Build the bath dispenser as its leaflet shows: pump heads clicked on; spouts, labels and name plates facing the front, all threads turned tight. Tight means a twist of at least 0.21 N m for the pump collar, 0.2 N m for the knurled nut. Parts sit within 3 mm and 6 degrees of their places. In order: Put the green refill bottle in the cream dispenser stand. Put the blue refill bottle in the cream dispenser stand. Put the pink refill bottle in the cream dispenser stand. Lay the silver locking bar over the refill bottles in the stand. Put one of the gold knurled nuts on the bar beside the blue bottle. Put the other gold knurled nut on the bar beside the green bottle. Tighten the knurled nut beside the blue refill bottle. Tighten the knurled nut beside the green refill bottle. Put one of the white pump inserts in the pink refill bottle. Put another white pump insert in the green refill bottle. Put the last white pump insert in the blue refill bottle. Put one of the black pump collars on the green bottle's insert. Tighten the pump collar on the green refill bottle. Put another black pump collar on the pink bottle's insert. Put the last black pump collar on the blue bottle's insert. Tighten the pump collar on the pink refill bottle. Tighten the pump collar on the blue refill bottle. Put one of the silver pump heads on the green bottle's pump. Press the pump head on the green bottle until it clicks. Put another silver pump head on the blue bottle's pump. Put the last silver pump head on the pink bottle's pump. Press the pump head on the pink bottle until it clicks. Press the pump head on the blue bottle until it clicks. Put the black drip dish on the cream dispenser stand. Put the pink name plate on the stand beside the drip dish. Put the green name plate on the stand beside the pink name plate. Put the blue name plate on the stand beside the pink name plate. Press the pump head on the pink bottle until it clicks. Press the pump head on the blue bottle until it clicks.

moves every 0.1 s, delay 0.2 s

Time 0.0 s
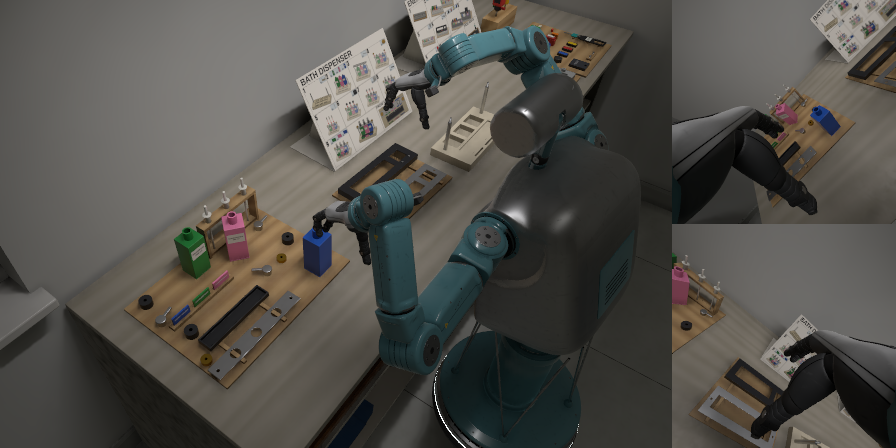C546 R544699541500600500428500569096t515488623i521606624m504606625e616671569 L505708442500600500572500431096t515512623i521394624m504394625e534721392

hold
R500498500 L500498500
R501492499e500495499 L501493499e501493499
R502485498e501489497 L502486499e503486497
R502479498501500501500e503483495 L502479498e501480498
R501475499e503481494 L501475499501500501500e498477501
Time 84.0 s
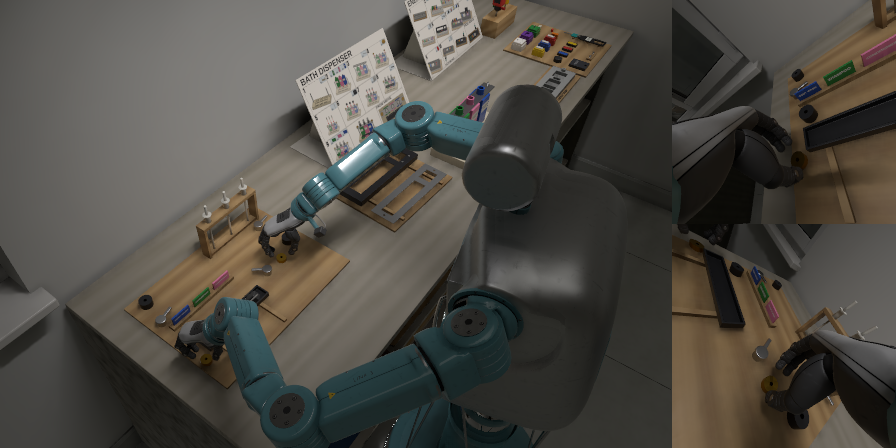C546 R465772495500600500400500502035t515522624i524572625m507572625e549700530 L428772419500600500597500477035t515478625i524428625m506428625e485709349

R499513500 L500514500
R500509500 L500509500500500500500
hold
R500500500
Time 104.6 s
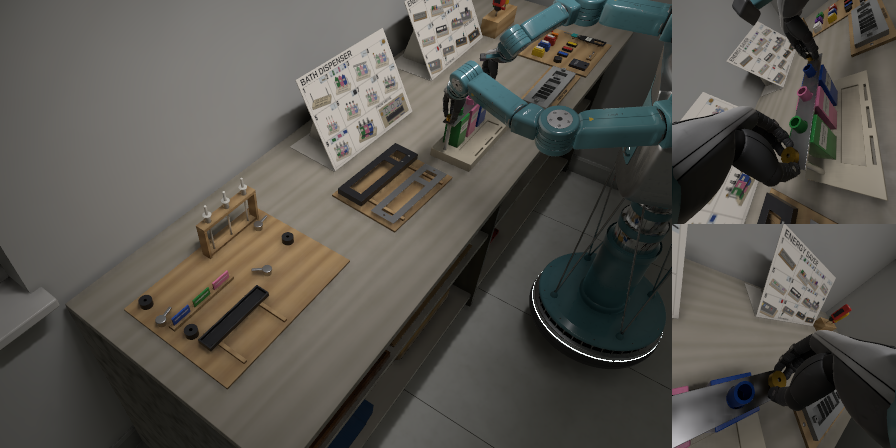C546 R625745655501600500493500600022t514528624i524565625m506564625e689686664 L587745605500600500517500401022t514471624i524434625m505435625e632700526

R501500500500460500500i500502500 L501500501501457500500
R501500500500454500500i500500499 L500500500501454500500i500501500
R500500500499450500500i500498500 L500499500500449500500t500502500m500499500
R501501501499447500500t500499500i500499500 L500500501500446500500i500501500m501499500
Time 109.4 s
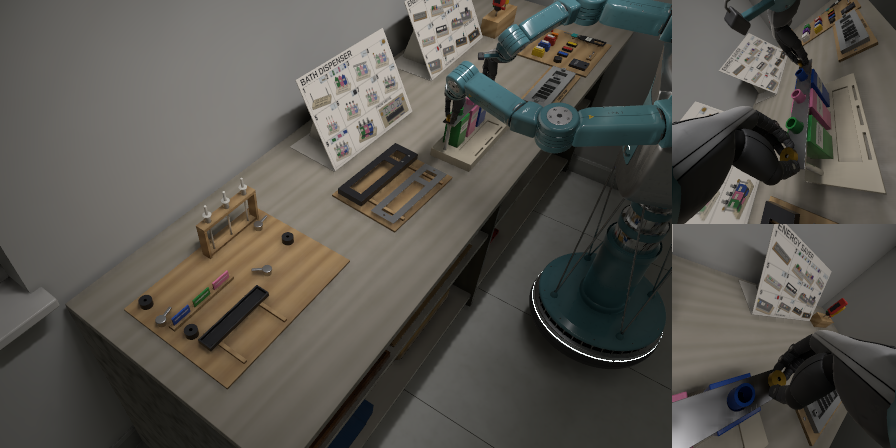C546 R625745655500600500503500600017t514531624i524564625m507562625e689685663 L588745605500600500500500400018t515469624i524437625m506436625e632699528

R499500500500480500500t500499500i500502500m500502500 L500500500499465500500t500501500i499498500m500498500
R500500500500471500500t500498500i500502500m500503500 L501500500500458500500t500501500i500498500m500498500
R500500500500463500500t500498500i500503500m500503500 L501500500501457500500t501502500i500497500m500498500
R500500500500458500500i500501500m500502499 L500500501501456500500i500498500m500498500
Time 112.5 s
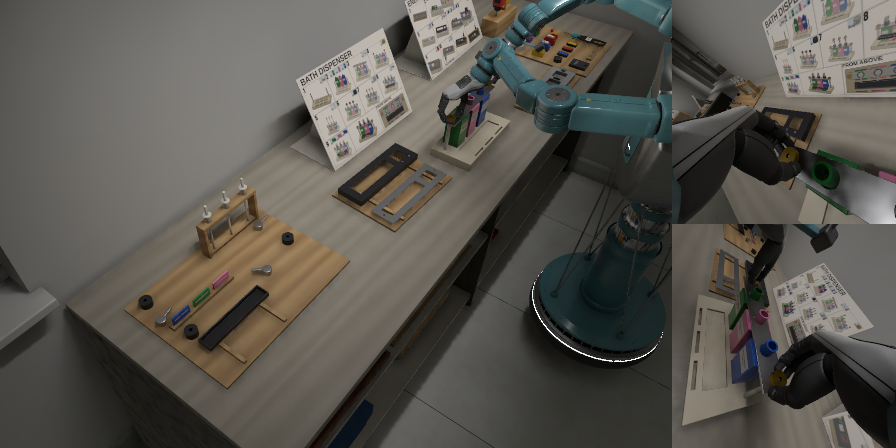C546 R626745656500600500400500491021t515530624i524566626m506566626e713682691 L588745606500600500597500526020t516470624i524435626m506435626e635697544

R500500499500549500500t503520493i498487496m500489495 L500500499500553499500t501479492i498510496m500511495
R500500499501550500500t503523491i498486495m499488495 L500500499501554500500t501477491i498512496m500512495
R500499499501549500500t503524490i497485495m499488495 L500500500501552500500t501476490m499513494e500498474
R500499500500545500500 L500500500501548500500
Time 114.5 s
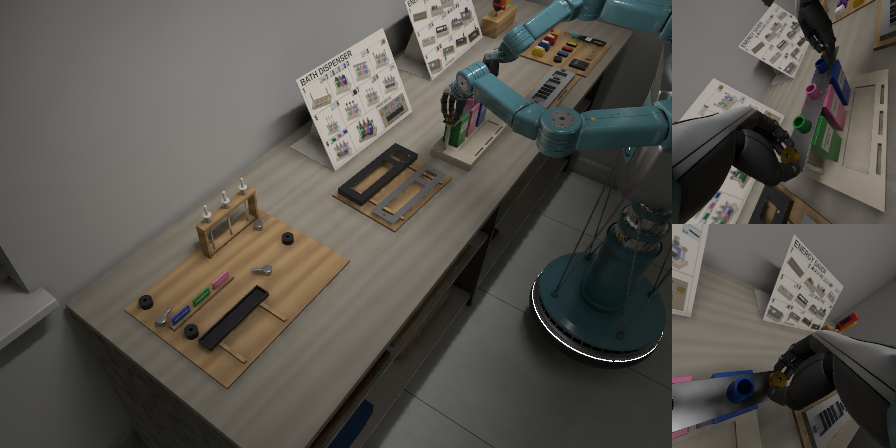C546 R625745655500600500482500598022t516529624i524566625m505565625e690683666 L587745605500600500533500406022t515471624i524434625m505435625e632698523

R501500501499454500500i500501499 L500500501500453500500i500499500
R501500501499450500500 L500500501500449500500i500501500
R501500501500447500500t500499501i499500500m501501500 L500499501501446500500t500501500i500501500
R500500500499446500500t500499501i500500501 L500499501501445501500t499501500m501500500e504497542
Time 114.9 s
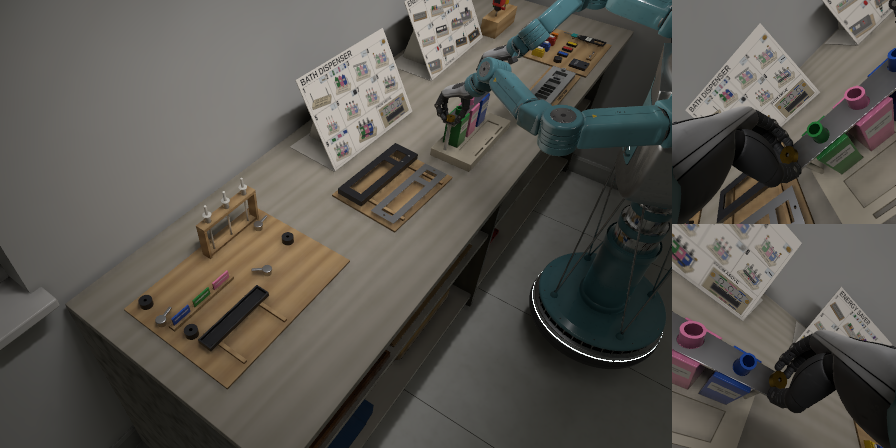C546 R625745655500600500427500569026t515527623i524568625m505567625e700680679 L588745605501600499584499446025t516473624i524432625m505433625e631696521

R500500500499450500500t500499501 L499500501500450501500i500499500m501499500
R500500501499457500500 L499499500499456500500t499501500
R499500501499463500500 L501501500499462499500
R499499501499476501500 L501500500499476500500
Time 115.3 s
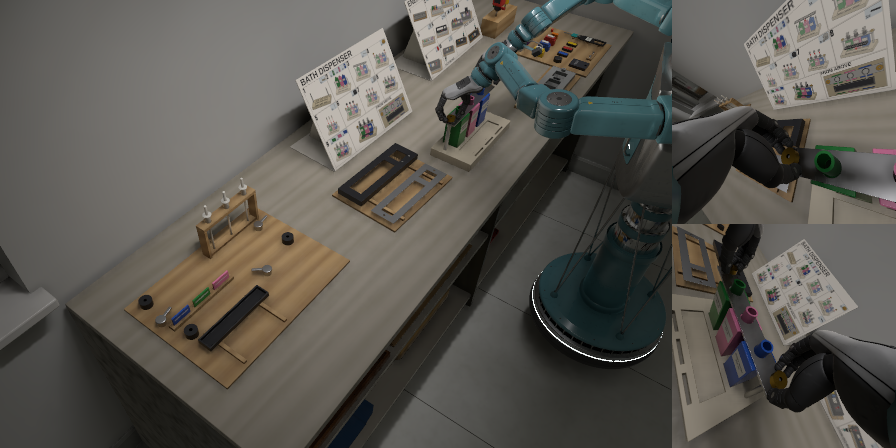C546 R626745655501600500400501501027t515526624i524568626m506568625e711680690 L587745606500600501598500518026t516474624i524433625m506432625e633695537

R499500501500490501500 L501500500500490500500
R500500500 L500500499500498500500
hold
hold
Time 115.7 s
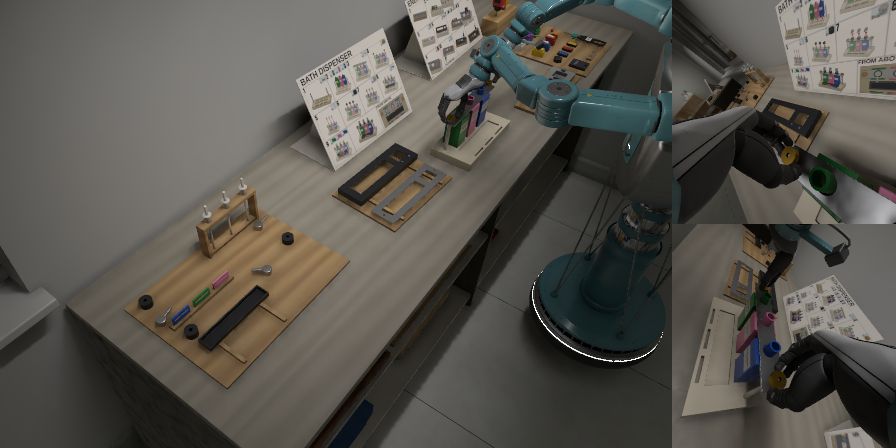C546 R625745656500600500404500472028t515526624i524568626m506568625e713683692 L588745606500600500589500546027t515474624i524432625m506432625e636696548

hold
R500500500500501500500t500504500i500494500m500495500e499495499 L500500501500501500500t500496501i500505500m500505500
R500500500500502500500e499495499 L500499501500502500500
R500500500500503500500t500504500i500493499m500495500 L500499500500503500500t500496500i500505500m500505500
R500500500500505500500t500501500i499498499m500501500 L500500500500506500500i499500500m500501500
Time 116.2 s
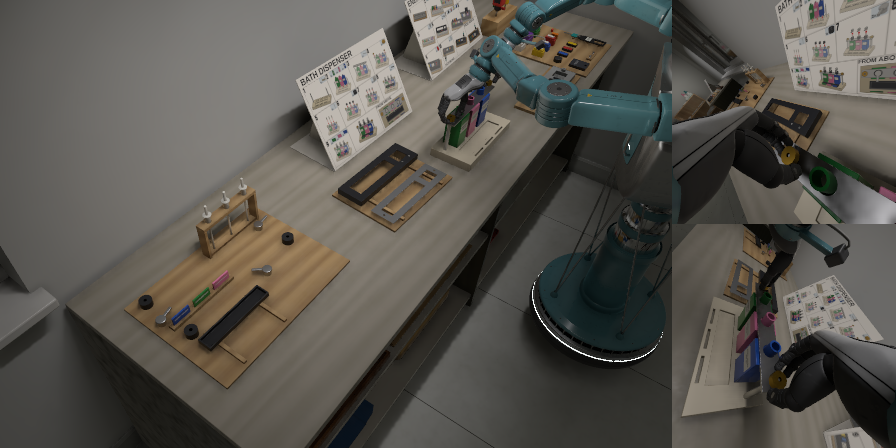C546 R625745656500600500404500473026t515526624i524567626m506567625e713682692 L588745606500600500589500545026t515474624i524433625m506432625e637696548

R501501500500517500500t501509498i499494498m500495498e498498499 L500500500500519500500t501489497i499505498m500505498e493498479
R501501500500531499500t502520494i498489497m500490496 L500500500500533500500t502479493i498511497m500509496
R500500500500540499500t503524491i498486495m499486494 L500500499501543500500t502478492i499512496m500510495
R500500500501545500500t503525490i497485495m499485494 L500500500501549500500t501480493m500509496e492499454
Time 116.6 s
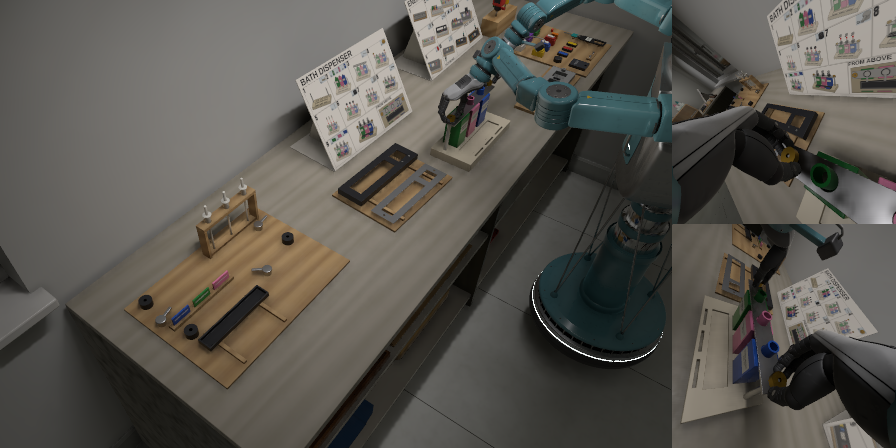C546 R625745655500600500401500485021t515529624i524563625m506566626e713681691 L588745606500600500594500533020t516471624i524435626m506436626e635695544

R500500500501548500500 L500499500500552499500t501477492i498512496m499510496
R500500500500549500500m500487494 L500499500500553499500t502475490i498513495m499511495
R500500500500547500500 L500500500501551500500t502474490i497514495m499512495e499499476
R500500500501543500500t503521493i497488496m500490496 L500499500501547500500
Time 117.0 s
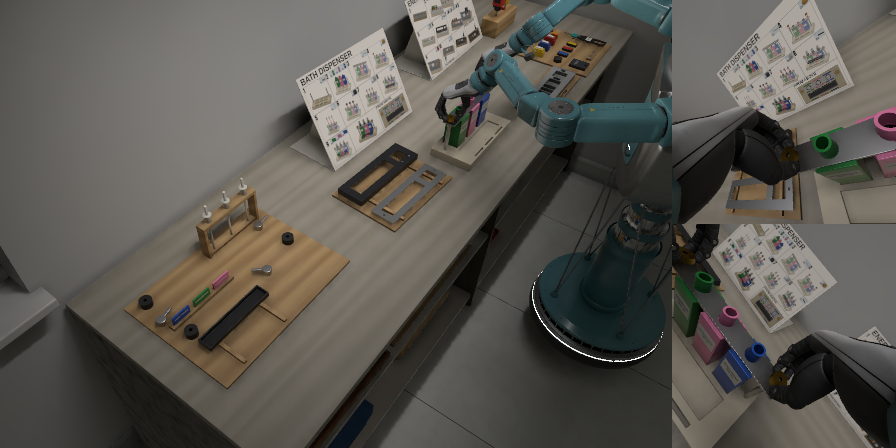C546 R625745655501600500411501546017t514531624i525562625m505564625e706679685 L588745605500600499594500465018t516469624i524436625m506437625e631695526

R500500500501540500500t503517495i497490497m500491497 L500499500500544500500
R500500501500539500500t503517494 L500499500500542500500
R501500501500539500500 L500499500500542500500
R501500500501535500500m501492496 L500499500500539501500
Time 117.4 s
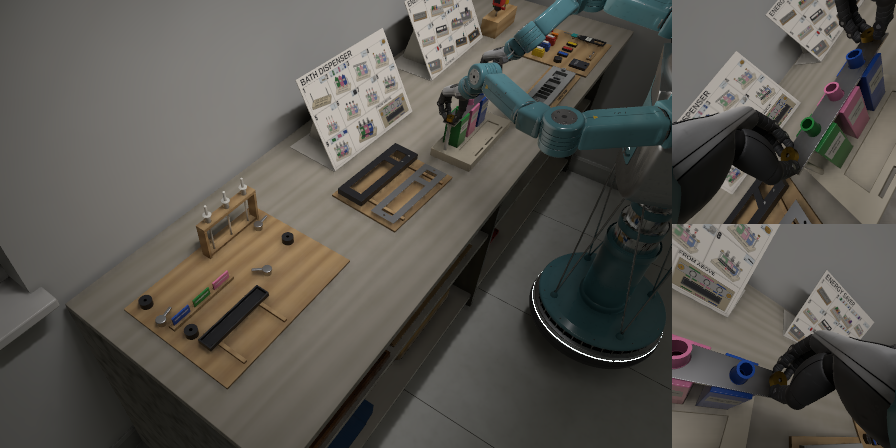C546 R625745655500600500457500590017t514531624i524562625m505564625e695680673 L588745605501600499549499413017t516469624i523436625m505438625e631696520

R501500500501520500500 L500499500501524501500
R501500500500507500500t502520493i498488496m500491496
hold
Rt502523491i498487495m500489495
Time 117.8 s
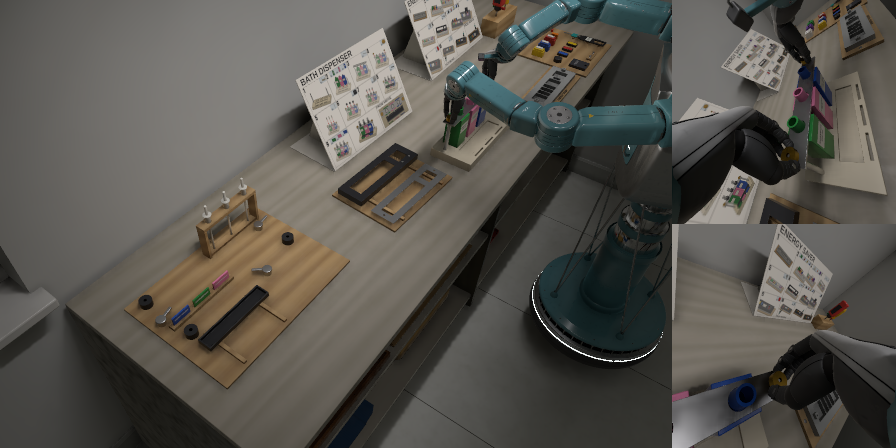C546 R625745655500600500503500600018t515530624i524562626m506564625e688683662 L587745605500600500501500400017t516469624i523436625m505438625e632699528

Rt503525490i497486495m500488495
Lt500474489m501510495
L501498500
hold
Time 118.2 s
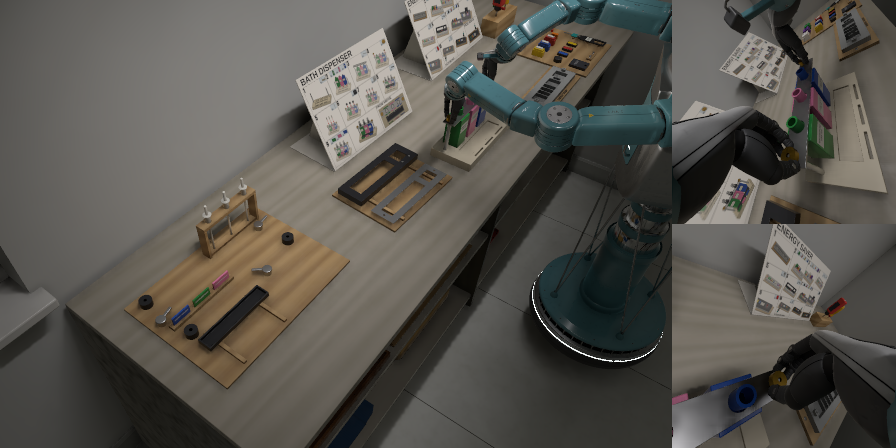C546 R625745655500600500504500600017t515531624i525562625m506563625e688684662 L587745605500600500500500400017t516469624i523436625m505438625e632699528

hold
R500499500500498500500t501518494i498490497m500491497 Lt501482494i499510497m500509497
R500499500500496500500t500505499i499497499m500497499 L501498500500496500500t500495499i500503499m500503499
R500500500500488500500t500499500i500501500m500501500 L501498500500481500500t500501500i500499500m500499500
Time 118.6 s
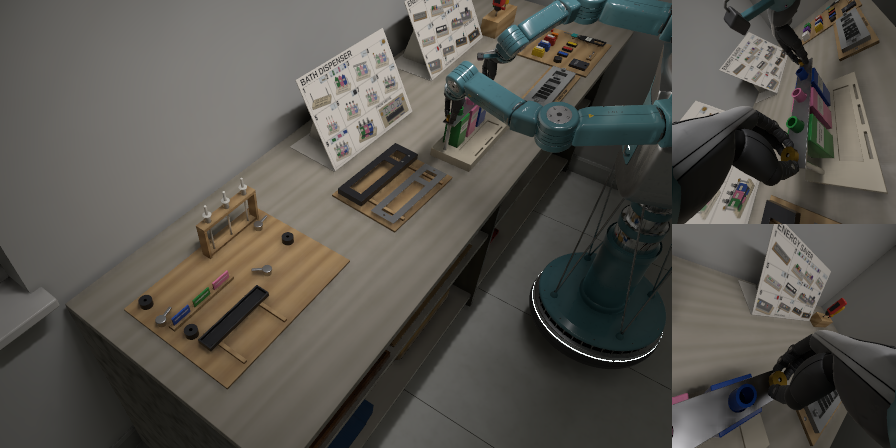C546 R625745655500600500503500600017t515531624i525562625m506563625e688683662 L587745605500600500500500400017t514469624i523436625m506437625e632699528

R501500500500480500500t500499500i500502500 L501498500500466500500t501501500i500498500e498491475
R501500500500472500500t500499500i500502500m500502500 L501499500500459500500t501501499i499497500m500499499
R500500500499465500500t500498500i500502500m500502500 L501500500500458499500t501501500i500497500m500498500
R500500501499459500500t500497500i500503500m500503500 L501501500500457499500t501502500
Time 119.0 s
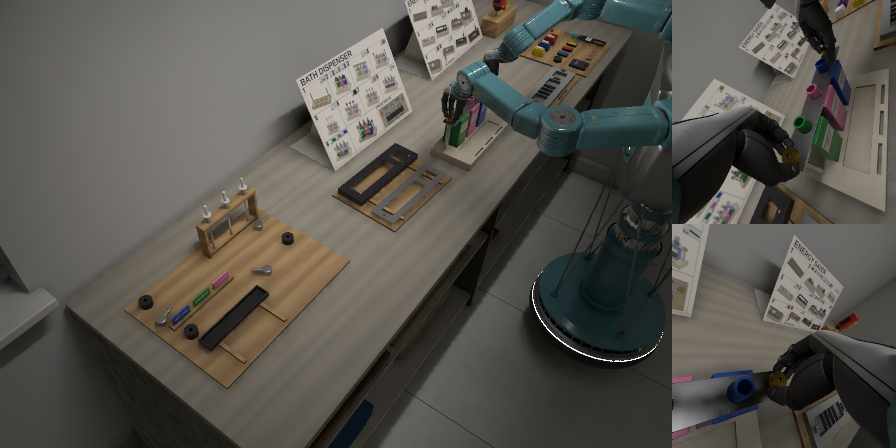C546 R625745655500600500482500598021t516529624i525564626m506565625e690682666 L587744605499600500533500406022t514471624i524434625m507434625e631697522

R501500501499454500500 L500500500500453500500i500501500m499499499
R501499500500450500500i500501500m500500499 L500500501501448500500t500501500i500501500
R501500500500447500500i499502500m501500500 L500500501501446501500
R500500501499446500500i499501500 L499500501500445500500t500501500
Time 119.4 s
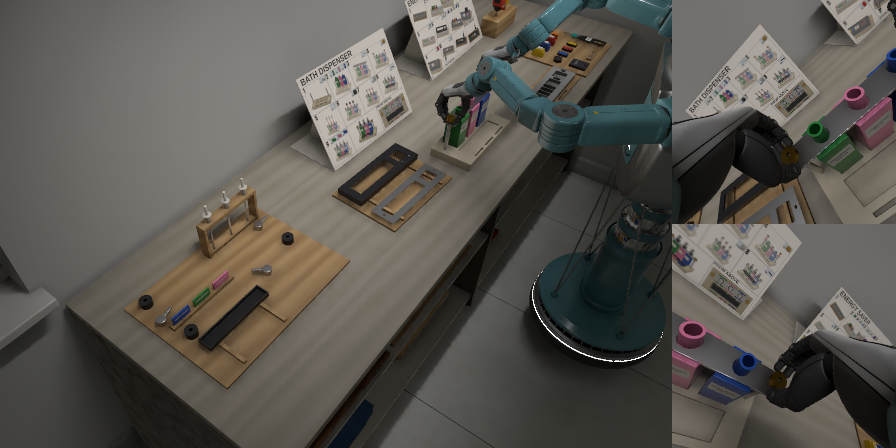C546 R625745655501600500427500569027t516526624i525567626m506568625e699679679 L588745605500600499584499446025t515473624i523432625m506432625e631693521

R500500501499451500500 L499500501500450500500m501500501
R500500501499458500500e513501511 L500500501499457500500
R499500501499463500500 L501501499499462500500t500501500
R499499501500475501500 L501500499500475500500i500499500
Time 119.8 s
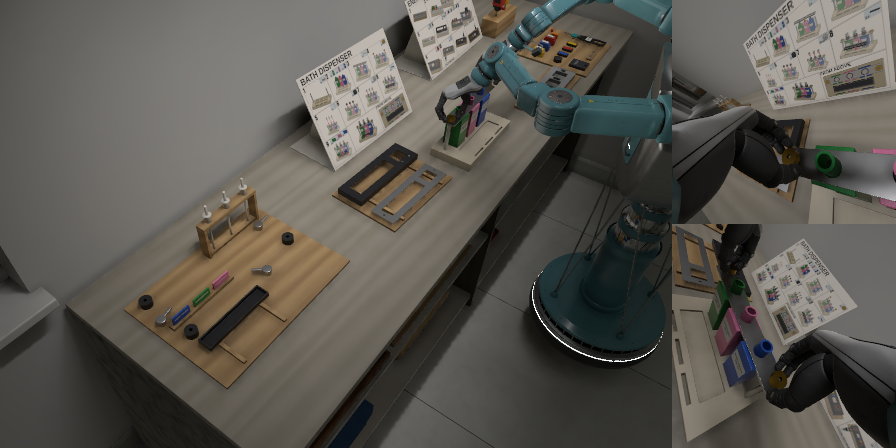C546 R626745655501600500400501501028t516526624i524568626m507568625e711680690 L588744606500600501599500517026t515474624i523433625m506432625e633694537

R499499500500489501500 L501500500500490500500
hold
hold
hold
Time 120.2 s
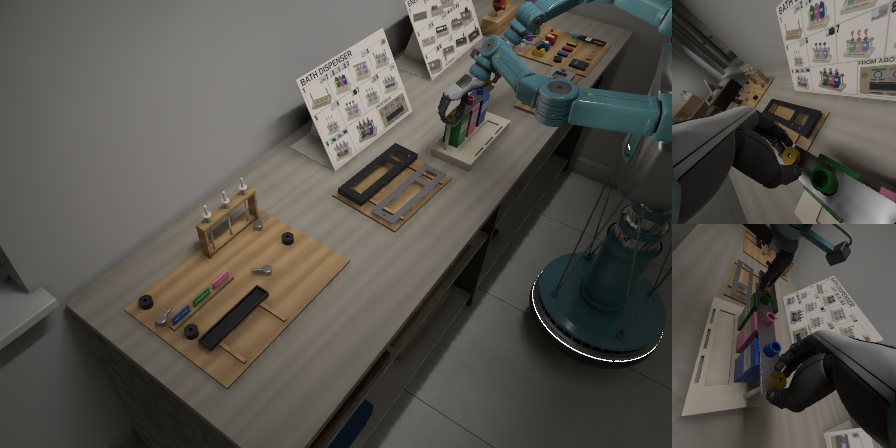C546 R625745655500600500404500472028t516526624i524568626m507568625e713681691 L588744606500600500589500546027t515474624i523432625m507432625e636694548

hold
hold
L499501501
hold
hold
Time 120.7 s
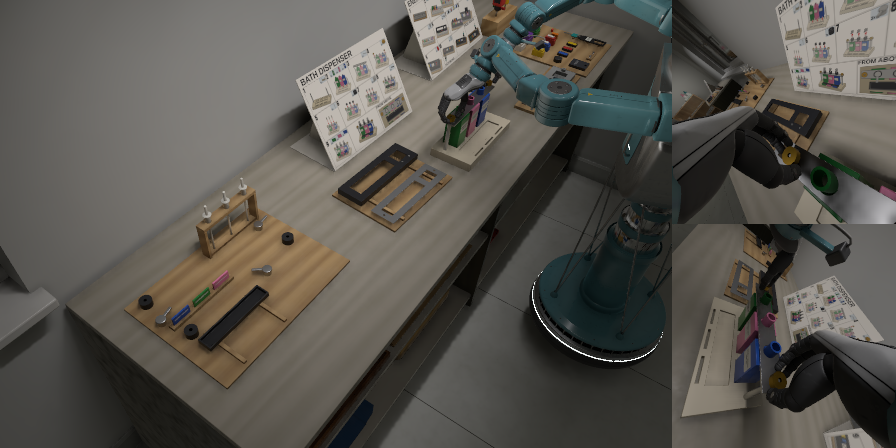C546 R625745655500600500404500472028t516526624i524568626m507568625e713681691 L588745606500600500589500545027t515474624i523432625m507432625e636695548

hold
R500500500500501500500t500503501i500494500m500495500 Lt500497500i500504500m500505500
R500500501500502500500t500504501 L501500500500502500500
R500500500500503500500t500504500i500494500m500495500 L501500499500503500500t500496500i500504500m500505500
R500500500500505500500t499506500i500498500m500499500 L500500500500505500500i500505500m500500499
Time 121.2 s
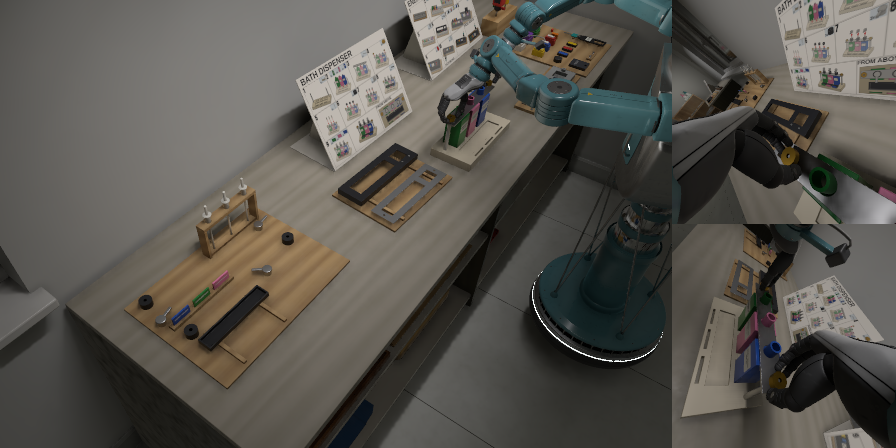C546 R625745655500600500404500472027t516526624i524567626m507567625e713681691 L588745606500600500589500545026t515474624i523432625m507433625e636695548

R501501500500517500500t500511497i499494498m499495498 L500501500500518500500i500502500m499503499e494496480
R501501500500530500500t502521493i498489496m499490495e496494496 L500501500500532500500t501487497i499506498m499508497
R500500500500538499500t503527489i497485494m499485493 L501500499500541500500t502477492i498510496m499513495
R500500500500544499500 L500500499500548499500t502475491i498512496m500513495
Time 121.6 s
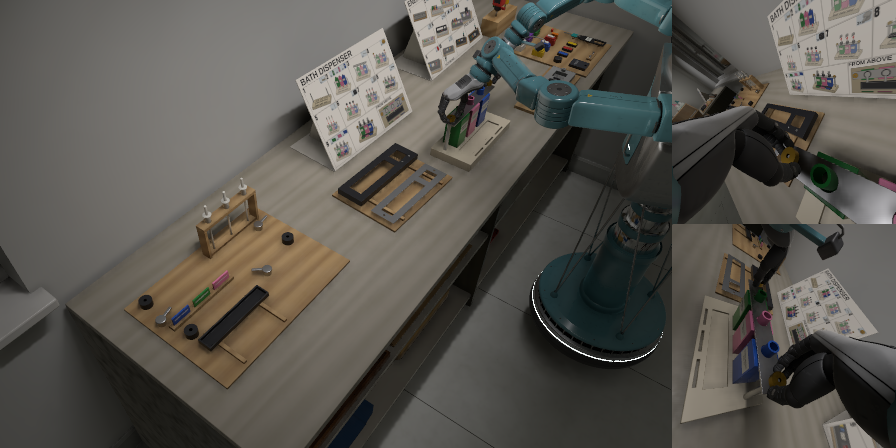C546 R625745656500600500401500485020t515529625i524563626m507565626e712680691 L588745606500600500594500533021t515472624i524436626m507435625e635694544

R500500500501543500500t504527490i497484495m499484494 L500500499500547499500t501475490i499512496m500513494
R500499500501532501500 L500499499500534500500
R500499501500522501500 L500499499500523500500e499498484
R501500501500517500500t503526490i498486495m500486494 L500499500501518500500
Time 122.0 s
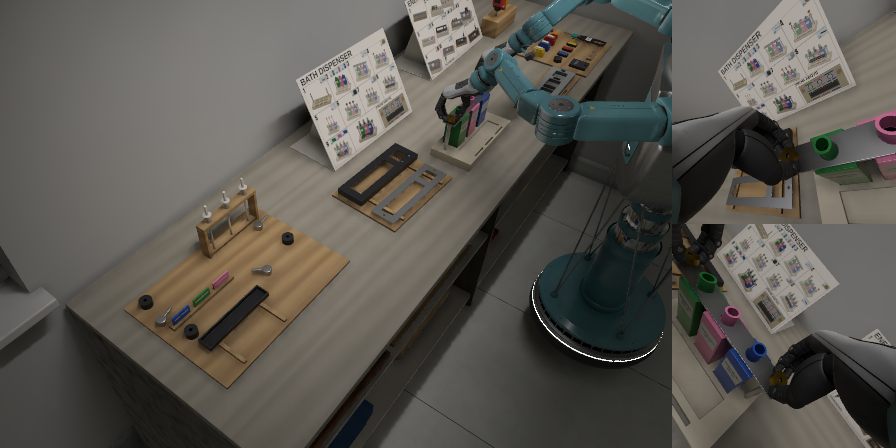C546 R625745655501600500409501542017t515531624i524562625m506564625e706678686 L588745606500600500595500469018t517469624i523437625m507436625e631694527

R501500500500516499500t502524491i498487495m500488494 L500499500501517500500
R501500500500516499500t501522492i498488496m500489495 L500499500500517500500
R501500500500517500500t501520493i498489496m499489495 L500499500500519500500
R501500500500524500500i498490496 L500500500500527499500e500497494
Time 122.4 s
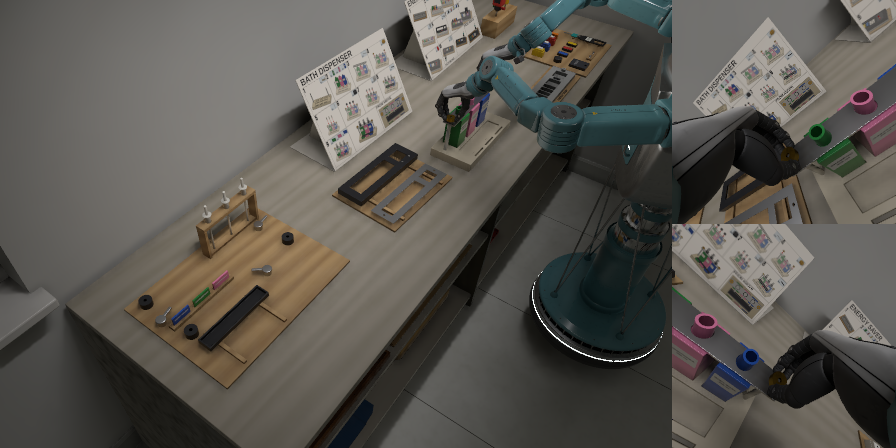C546 R625745655500600500425500566017t516530624i524562626m507563625e702678681 L588745605500600500581500442017t517469624i524437625m507436625e631694522

R500500500500533500500m499490496 L500500500500536499500
R500500500500538500500 L500500500500541500500
R500500500500539500500t502523492i497488496m500488495 L500500500500542500500
R500500500500537500500t503526490i497487496m500487494 L500500500500541500500
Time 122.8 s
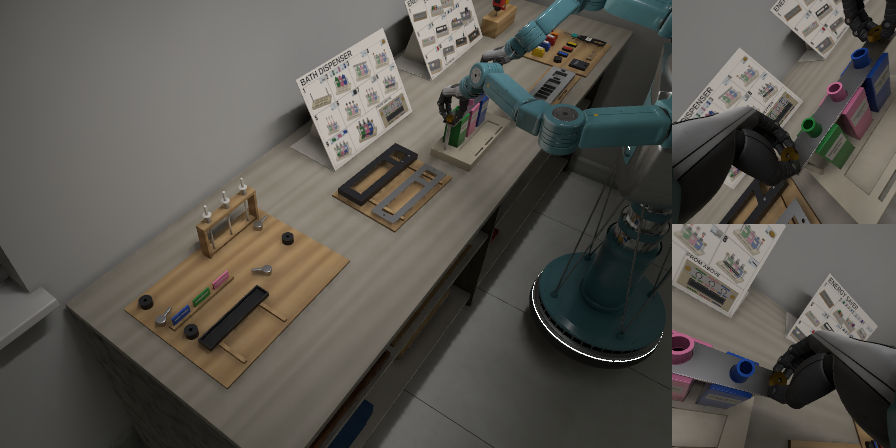C546 R625745655500600500453500588018t516530624i525562625m506563625e696680674 L588745605501600500553499415017t517469624i524437625m507436625e631694520

R501500499500525499500 L500499500500529501500
L500499500500513501500
R501500499500502500500 Lt499476491m499513495
Rt502524491
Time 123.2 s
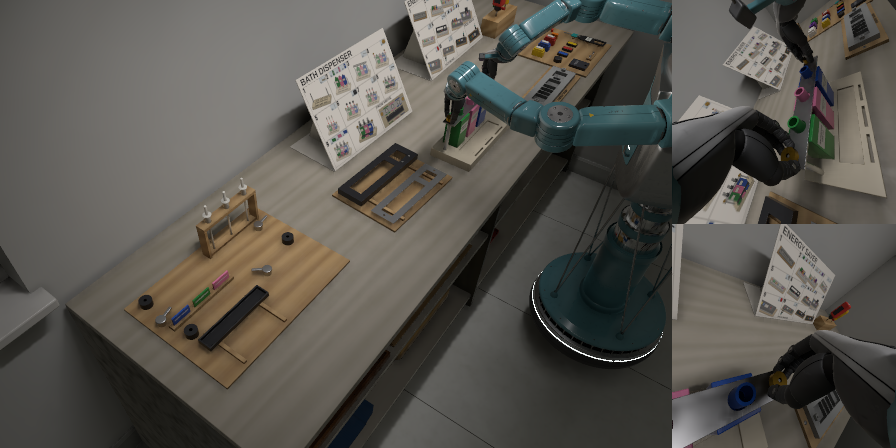C546 R625745655500600500502500600017t516530624i524562626m507563625e688683662 L587745605500600500502500400017t517469624i524437625m507436625e632698528

R501500500500499500500 L500499500500500500500
hold
R500500500500500500500t502523492m498488495
hold
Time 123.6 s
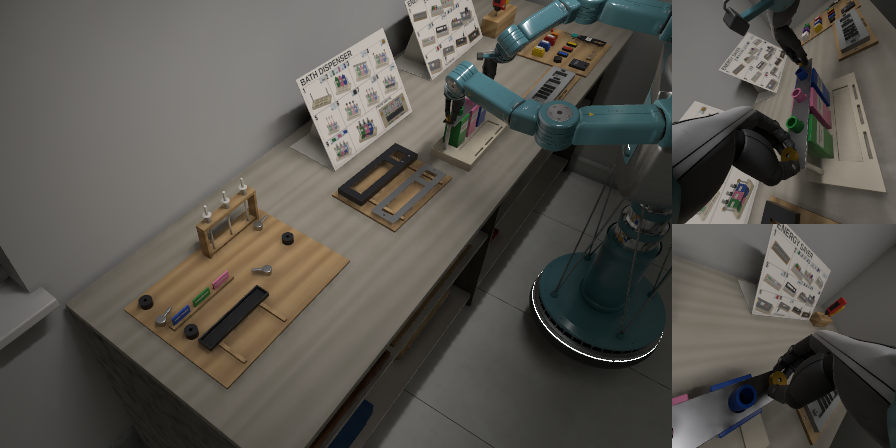C546 R625745655500600500504500600018t516531624i524562626m507563625e688683662 L587745605500600500499500400017t516469624i524437625m507436625e632698528

hold
hold
Rt501522492i498488496 Lt500477491m499513495
R501500500500498500500t500511497i499494498m500494498 L500500500500499500500t500489497i499505499m499506498
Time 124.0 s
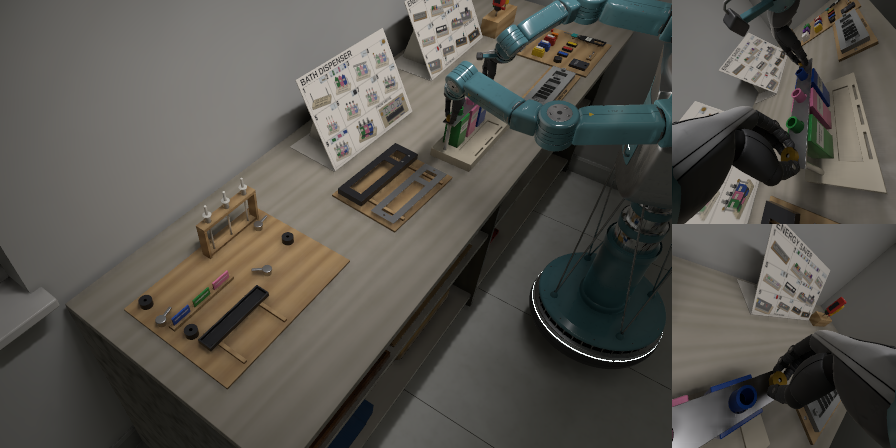C546 R625745655500600500505500600017t516530624i524562626m506563625e688683661 L587745605500600500500500400017t516469624i524437625m507436625e632698528

R501500500500494500500t500499500i500501500m501500500 L500500500500495500500t500501500i500499500m500501500
R500500500500487500500m500501500 L500500500500481500500m500499500
R500500499500479500500t500499500i500502500m500502500 L500500500499466500500t500501500i500498500m500498500
R500500500500472500500t499499500i500502500m499502500 L501500499500459500500t500501500i500498500m500498500
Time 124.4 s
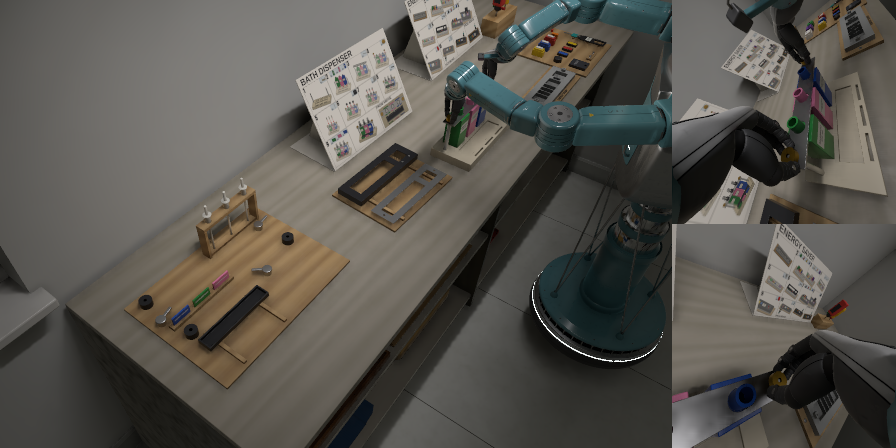C546 R625745655500600500499500600020t516529625i524563626m506564626e688683662 L587745605500600500506500400020t515471624i525436625m507436626e632698527

R500500500500464500500t499497500i500503500m500503500 L501500500500458500500t500502500i500497500m500498500
R501500500499458500500t499496500i499504500m500504500 L501500500501457500500
R501499501499453500500t499497500m501502500 L501500501500453500500
R501500501499450500500t499499500i500501500 L500500501500449500500t500501500
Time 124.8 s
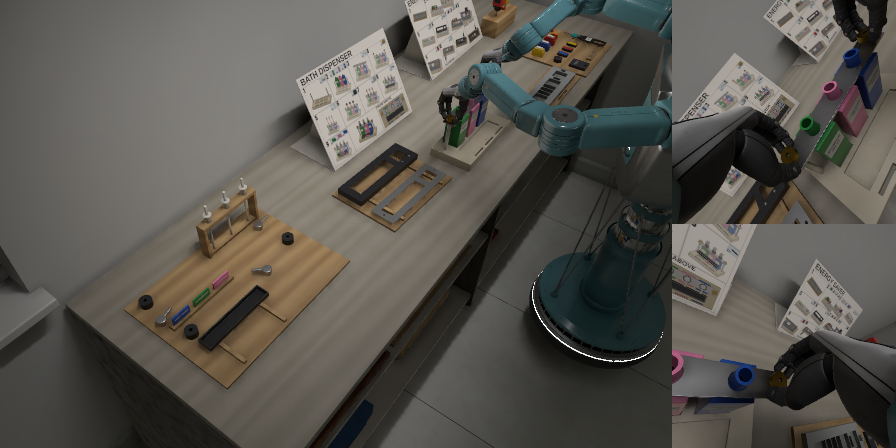C546 R625745655500600500455500590025t516526625i524566626m505567626e694680671 L588745605500600499560499420025t515472624i525433625m507433626e631695520

R500500501500447500500 L500499502500446500500t500501500m500500499
R500500500500446500500t500501500 L500499501500445500500
R500500500499451500500e521500518 L500500500500450501500
R500500501499458500500 L500501500500457501500i499500500
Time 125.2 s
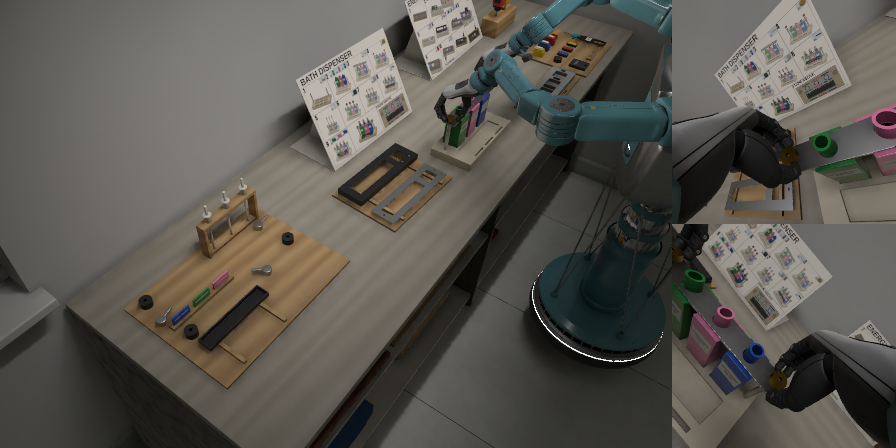C546 R625745655501600501406501535029t515525625i524568626m506568626e706679685 L588745606501600500598499482026t515474624i525432625m507432625e631693528

R499499501499463500500 L500501500500462500500
R499500501499475500500 L501500501500475499500i499499500
L501500501499490500500
hold
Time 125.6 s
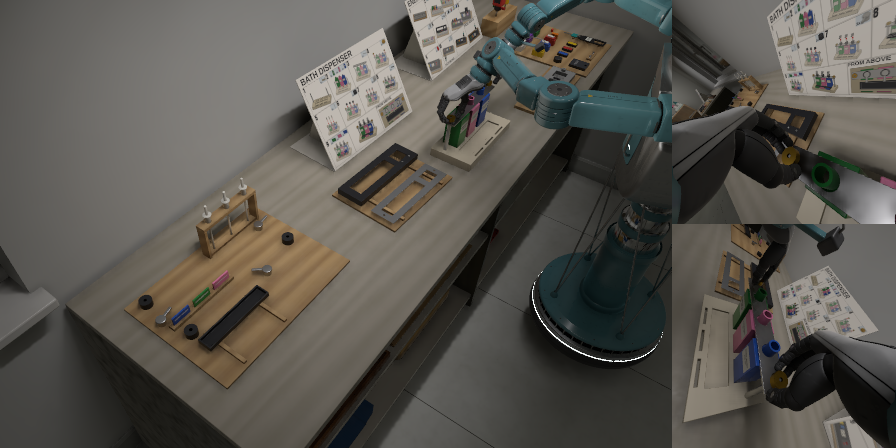C546 R625745655501600500403501476028t515525625i524568626m506568626e712680691 L588745606500600500591500542027t515474624i524432625m507432625e635694545

L500500499500500500500
Rt500503500i500496500m500498500 Li500501500m500501500
Rt500506500i500493500m500494500 L500500500500501500500t500497500i500504500m500504500
R500500500500502501500i500493500 L500500500500502500500
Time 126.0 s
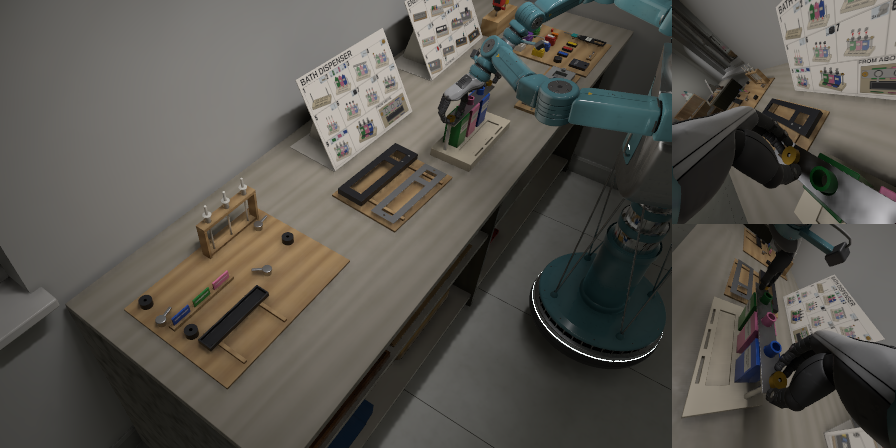C546 R625745655501600500404501472028t515525625i524568626m506568626e713681691 L588745605500600500589500546027t515474624i524432625m507432625e636694548

R500499500500503501500t500505500i500498500m500494500 L500500500500503500500t500497500i500504500m500504500
R500500500500504500500t501509497i499494498m500497498 L500500501500504500500t500497500i500499500m500504500
R500500500500514499500t502519494i498489496m500492496 L500500500500515500500t500499500i500501500m500501500e494496484
R500500500500527499500t502518494m500493496 L500501500500530500500t501489497i499507498m499505498
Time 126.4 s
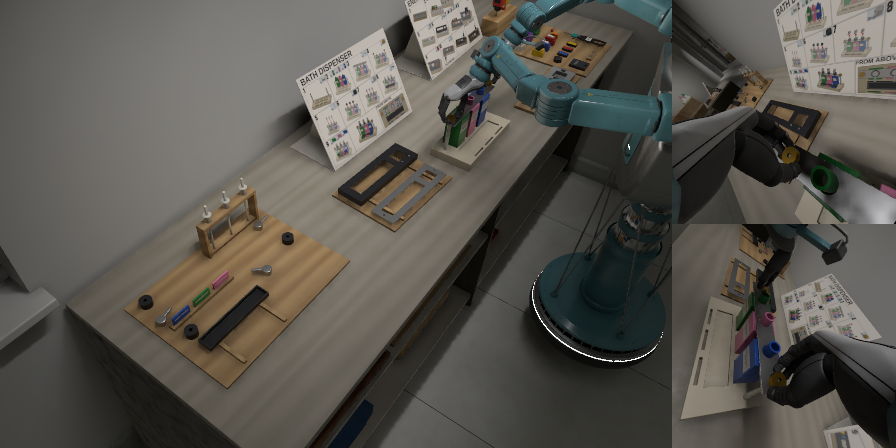C546 R625745656500600500403500475021t515528625i524564626m506564626e713681691 L588745605500600500590500543022t515472624i524434625m507436625e636694547

R500500499501536500500t502518494i498489496m499492496 L500501500500540499500t502480493i499512496m499510495
R500500499501543500500t503519493i498489496 L501501500500546499500t502482494i499510497m499508496
R500499499500548500500t504521493i498488496m499491496 L501500500501551499500t501482495m500508497e494499456
R499499500500549501500t504523492i497486496m500490496 L501500500501553500500t501483495
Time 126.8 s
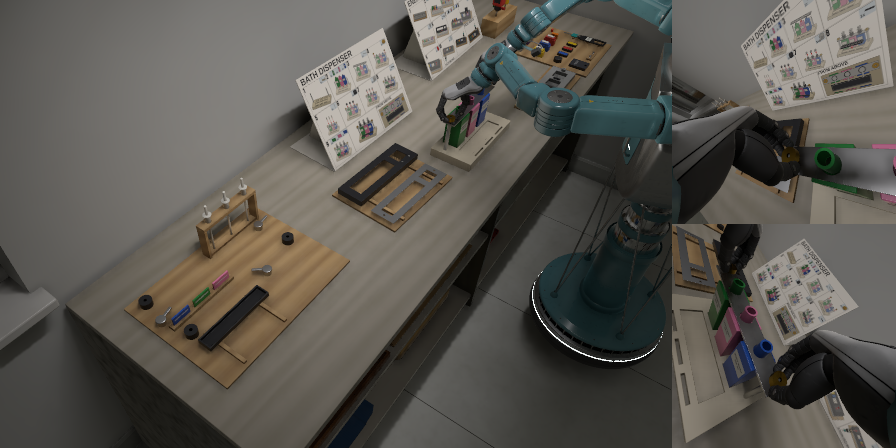C546 R625745655501600500401501516018t514530624i524563626m506563625e710678689 L588745605500600499600500499018t516469623i524436625m506437624e633694536

R499499500500548501500t504522493i497487496 L500500500500552500500t501482494i498510497m500509497
R499499500500545500500t505525491i497486495m500490496 L500500500500548500500t501480493i498512497m500511496e500499485
R500499500500541500500t505528489i498485494m500489495 L500500500500544500500t502477491i498514496m500513495
R500499499500539500500 L500500500500543500500t502476491
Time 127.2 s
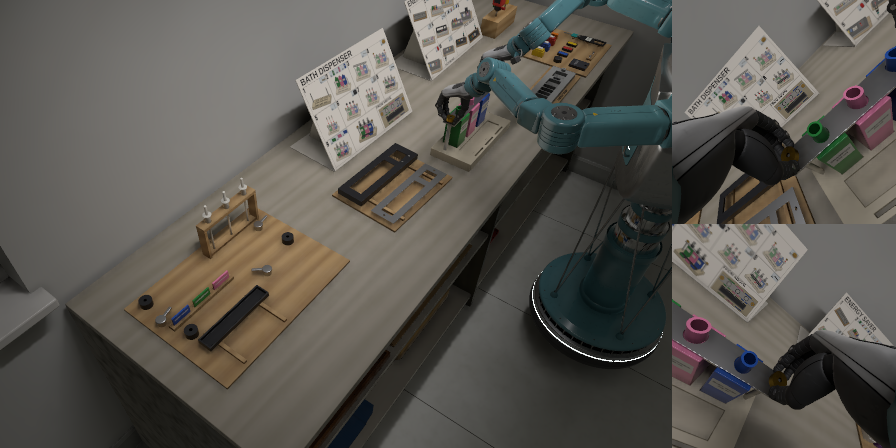C546 R625745655500600500435500576018t514530624i524563626m506563625e701678680 L588745605500600499572499430017t516468624i524435625m506437625e631694521

R499499499500539499500 L500500500500542500500
R499499499500538499500t506528489m499489495 L500500500500541500500
R500499499500526500500 L501500500500529500500
L502500500500513500500
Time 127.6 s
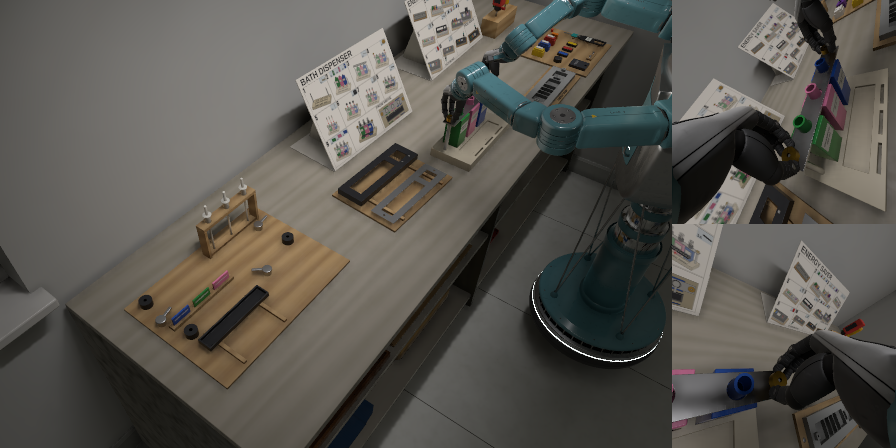C546 R625745655501600500487500599017t513530624i525562625m507563625e691680667 L587745605500600500518500402017t515469624i525436625m506437625e631696522

Lt502477491i497512496m499511495
R500499500500500500500t506522492i497487496m499491496 L501500500
Rt506519494i497489497m500492497 Lt503475490i497513495m500512494
hold
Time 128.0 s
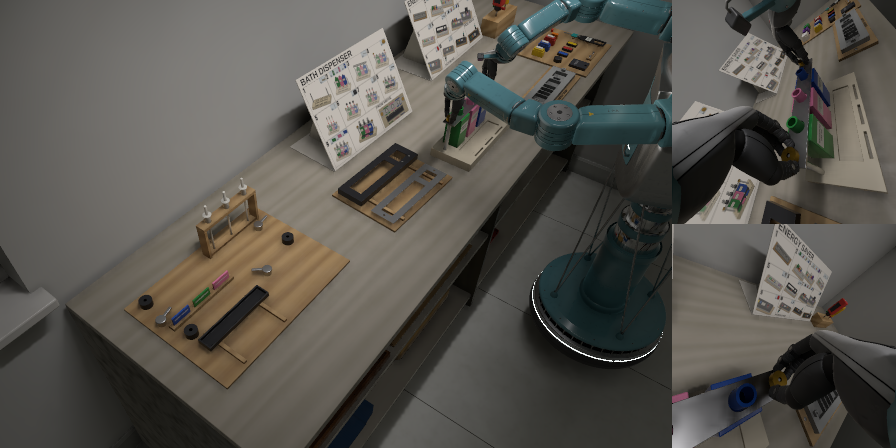C546 R625745655500600500503500600017t514531624i525563625m506563625e688682662 L587745605500600500499500400017t515469624i525437625m506437625e632698528

Rt504517495i498489497m500494498 Lt502481494i498510497m500509496
R499499500500499500500t501507498i500495499m499497499 L501500500500499500500t501492498i499504499m500504499
R499499500500497500500t499500500i501500500m499500500 L501500500500497500500t500501500i500499500m499500500
R500499500500490500500t499499500i500501500m500501500 L501500500500484500500i500499500m500499500
